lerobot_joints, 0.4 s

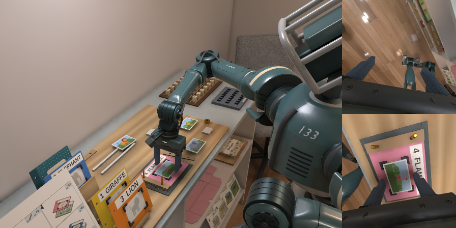R joints 81 78 -96 126 -101 79 3, 345 -320 47, 1 -1 -100, 72 -70 1, 66. L joints 140 67 -123 109 -69 97 -142, 393 339 265, 0 0 -100, 0 -100 0, 110. Torso joints 354. Base. Camera 633 662 827, -25 -83 -49, -96 28 2
{"right_j1.pos": 81.2, "right_j2.pos": 77.8, "right_j3.pos": -96.0, "right_j4.pos": 125.6, "right_j5.pos": -101.0, "right_j6.pos": 79.0, "right_j7.pos": 3.4, "right_grip.pos": 60, "left_j1.pos": 139.6, "left_j2.pos": 66.7, "left_j3.pos": -122.8, "left_j4.pos": 108.7, "left_j5.pos": -68.6, "left_j6.pos": 97.3, "left_j7.pos": -142.0, "left_grip.pos": 100, "t1.pos": 354.5, "forward.pos": 0.0, "left.pos": 0.0, "turn_left.pos": 0.0}

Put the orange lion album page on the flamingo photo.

{"right_j1.pos": 83.3, "right_j2.pos": 86.8, "right_j3.pos": -90.0, "right_j4.pos": 128.4, "right_j5.pos": -90.7, "right_j6.pos": 68.2, "right_j7.pos": -2.0, "right_grip.pos": 27, "left_j1.pos": 139.6, "left_j2.pos": 66.7, "left_j3.pos": -122.8, "left_j4.pos": 108.7, "left_j5.pos": -68.6, "left_j6.pos": 97.3, "left_j7.pos": -142.0, "left_grip.pos": 100, "t1.pos": 354.5, "forward.pos": 0.0, "left.pos": 0.0, "turn_left.pos": 0.0}
